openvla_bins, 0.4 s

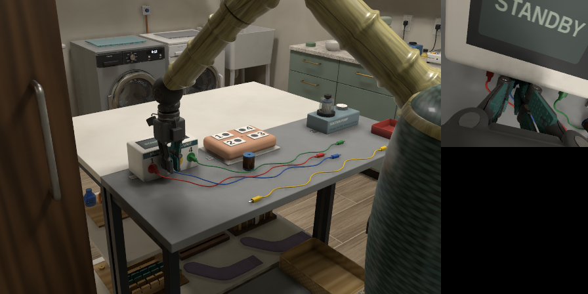R -150 53 1288, -1 92 40, 80 -23 55, 11. Base. Camera 1478, 0 -92 -40

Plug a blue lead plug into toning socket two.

128 128 128 128 128 128 53 128 128 128
